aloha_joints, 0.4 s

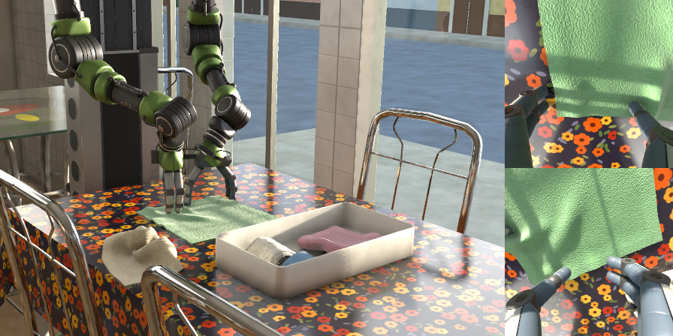R joints -19 2 75 24 -110 39, 372 -73 839, 0 0 -100, 95 -31 0, 51, tips 0 -35 145, 12 34 146, -12 33 146. L joints -15 -23 91 44 -63 85, 264 102 796, 0 0 -100, 0 -100 0, 117, tips 0 67 145, 12 -66 146, -12 -66 146. Torso joints 804. Base. Camera 1882 -880 1391, -79 55 -26, 57 82 2
[-0.256, -0.405, 1.580, 0.770, -1.108, 1.488, 0.92, 0.000, 0.067, 0.145, 0.012, -0.066, 0.146, -0.012, -0.066, 0.146, -0.338, 0.041, 1.314, 0.427, -1.911, 0.686, 0.41, 0.000, -0.035, 0.145, 0.012, 0.034, 0.146, -0.012, 0.033, 0.146, 0.804, 0.000, 0.000, 0.000]

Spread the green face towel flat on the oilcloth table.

[-0.222, -0.405, 1.576, 0.768, -1.127, 1.460, 0.80, 0.000, 0.058, 0.146, 0.012, -0.058, 0.147, -0.012, -0.058, 0.147, -0.339, 0.041, 1.314, 0.427, -1.911, 0.687, 0.41, 0.000, -0.036, 0.145, 0.012, 0.034, 0.146, -0.012, 0.034, 0.146, 0.804, 0.000, 0.000, 0.000]
